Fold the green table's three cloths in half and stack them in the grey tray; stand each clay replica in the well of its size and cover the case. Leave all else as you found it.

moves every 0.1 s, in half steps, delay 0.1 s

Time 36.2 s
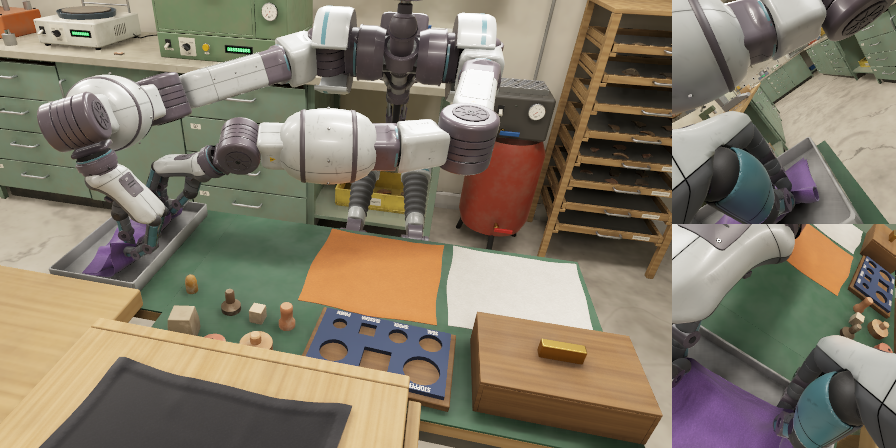C532 R408634437467594508592534478000t523554651i526572654m506562651e397597541 L416634475466594507591534479000t522446652i525428654m506436652e570591471

L502502499
hold
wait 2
Rt503525488i503478491m500498499 Lt504473487i504523491m501504498
Rt501509496i503490496m500506502 Lt502490495i504512495m501496500
Rt499489501i503504499m500515503 Lt500510500i503497499m500487502
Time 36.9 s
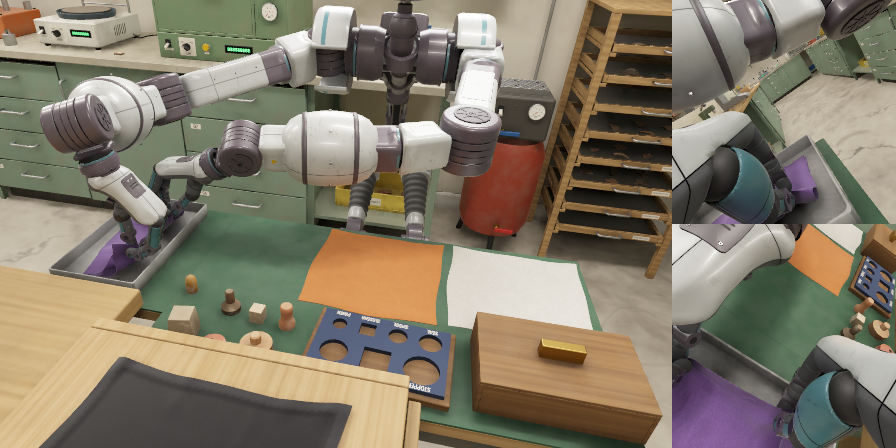C532 R408635437467594508592534478000t523554651i527572654m506563651e397597541 L417635475466594507591534479000t523446652i526428655m506435652e570591471

Rt498482502i502508500m500517504 Lt498518502i503492500m500485503
Rt498480502i502509500m500512502 Lt498520503i502490501
Rt499489501i501506501m500505501 Lt499511502i501494501
Rt500497500i500501500 Lt500503500i500499500
hold
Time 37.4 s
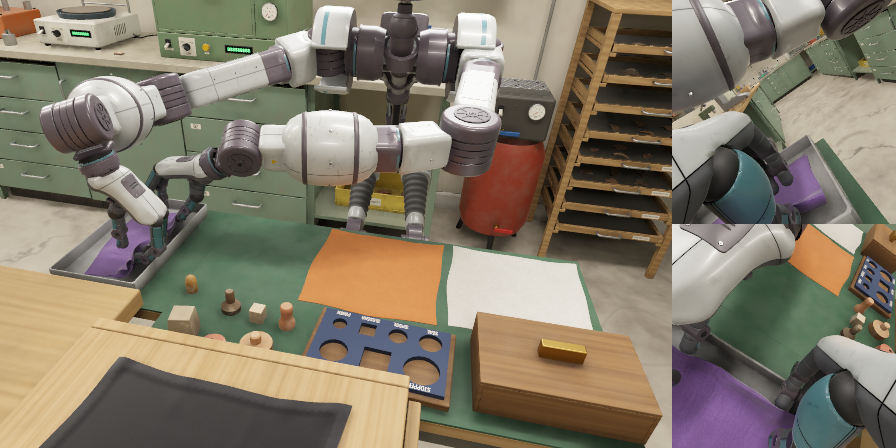C532 R408635437467594508592534478025t521535653i530581654m506579654e397597541 L417635475466594507591534479025t521465654i530419655m506420655e570591471

R502502499i500499500
hold
Rm500502500
L500500500
Rm500502501
hold
Rm500503501
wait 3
R502498499 L502496499
R504494500 L505492497
R510486498 L510486498
R514478498501498502500t500497500i500503500m500505501 L514480498t500501500i500498500m500498500
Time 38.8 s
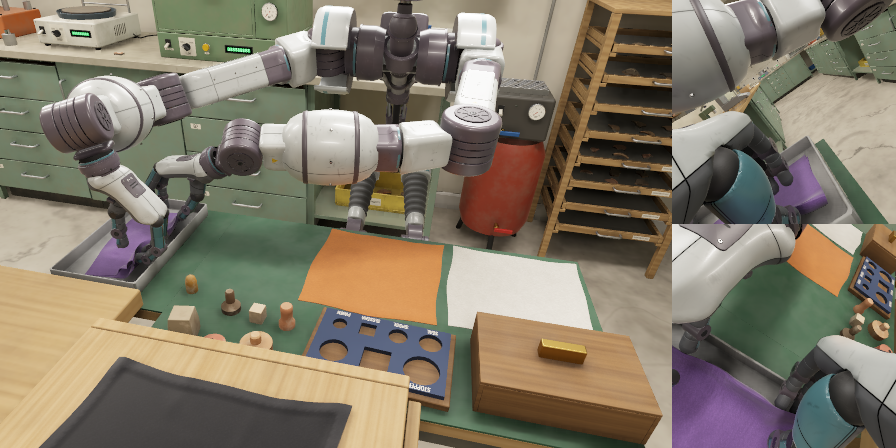C532 R409634437467594508592534478025t522535653i530580654m506581654e397597541 L417634474467594507592534479024t522465653i530420654m506420655e571590470

R519472498t500494500i500507500m500507500 L518472496t500505500i500495500m500494500
R519468498499500498500t500493500i500508500 L521468497501500497500t500507500i500493500m500492500e514472493
R521468497498500496500i500505500 L521466497499500494500t500506500i500494500
R521468497499500494500 L521466497498500492500i500497500
R521468497498500492500 L522466499498500492500
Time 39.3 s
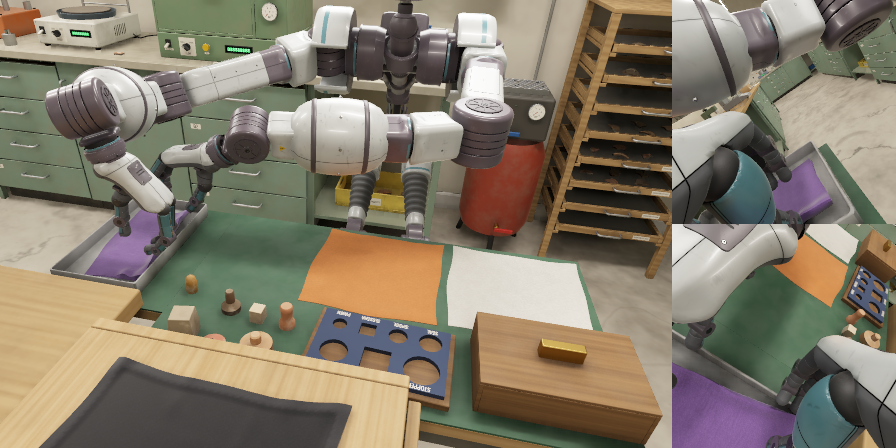C532 R414626436468595507592533479039t521528653i530588654m506588655e398595539 L422626473469595507592532479039t521471653i530412654m506412655e575583469

R521466497498500492500 L523468498498500492500
R523468498498500492500 L523468498498500492500
R525470497498500492500t500498501i500502501m500502500 L523470498498500492500t500501500i500499500m500499500e510464498
R524472495498500492500t500494501i500506501m500505500 L525470497498500492500t500505500i500495500m500495500e514464498
R527474496498500492500t500492500i500507500m500507500 L527474496498500492500t500508500i500492500m500492500e514468498
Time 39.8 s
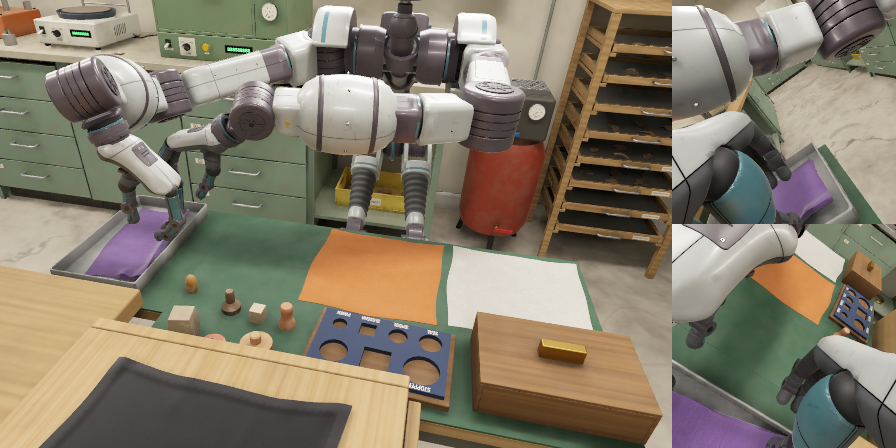C532 R420618435475597505594526479043t521527653i530590655m506590655e399593537 L429618473475597505594525478041t521473653i530411655m506411655e579574468

R529478495498500492500 L529476495498500492500e514472498
R531478494498500492500m500503500 L529476495498500492500e517472499
R531478494498500492500 L531478496498500492500e517470499
R531480496498500492500 L531480496500500491500
R530486497499500494500 L531484496500500491500
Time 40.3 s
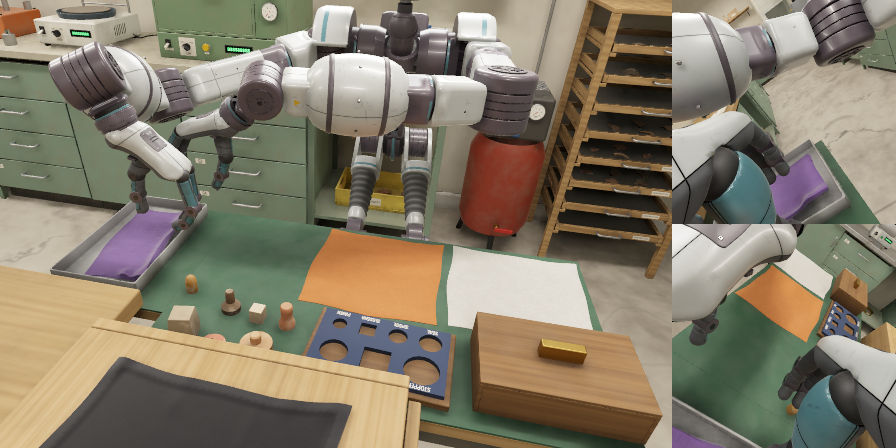C532 R428612434482598504596519478056t521520653i530596655m506596655e401593535 L437612472482598504596518478056t521480653i530404655m506403655e583567467

R526488494499500494500 L525484497499500494500
R518492496 L519490498
R513494499498500496500 L513496499499500498500
hold
hold
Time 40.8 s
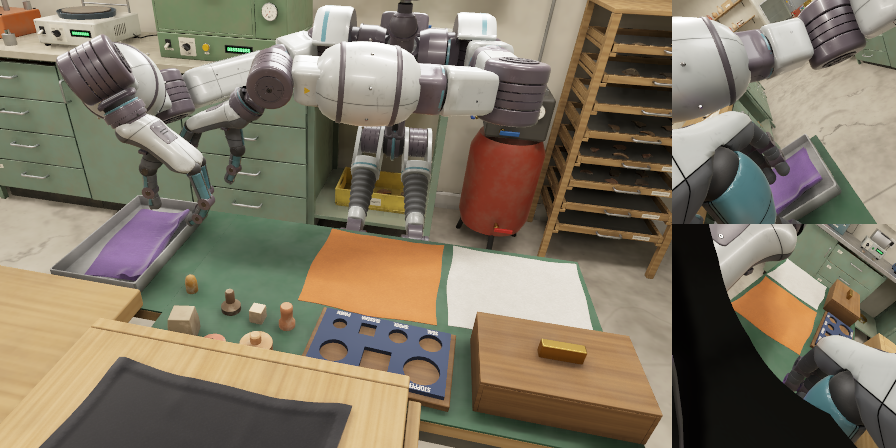C532 R433610433486599503597514478056t521520653i530596655m506596655e401593534 L442610471486599503596514478056t521480653i530404655m506403655e586565467

hold
R505502497t500498500i500502500m500502500 L506500499t500502500i500498500m500498500
R516500497 L516500497
R531500494e504498494 L528500493501500497500t500502500
R540500492499502498500e505500491 L540500492e534492497
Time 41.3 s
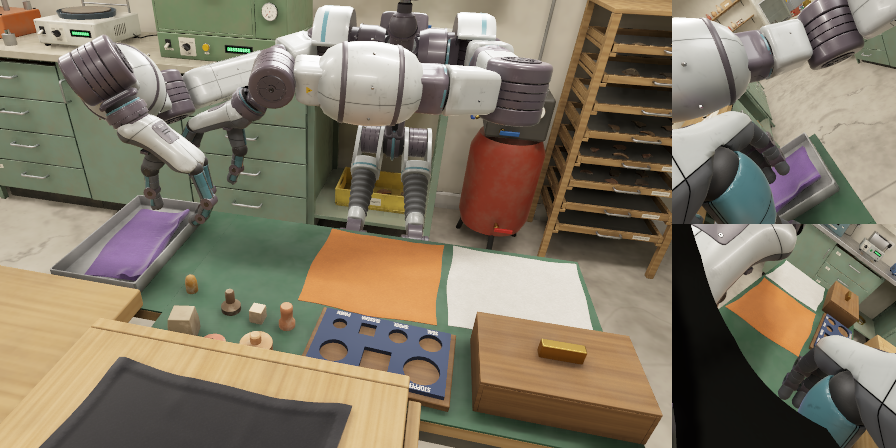C532 R435610433486599503597514478059t521518653i530597655m506598655e402593533 L444610471486599503596514478059t521481653i530402655m506402655e589565467

R554502488500502496500e511504486 L557500489500502496500
R565502487499500494500 L569500487
R575504487497500495500 L577502486500500496500
R579506485 L581504484500500496500
R581506484500502496500 L581504484500500496500e569498501
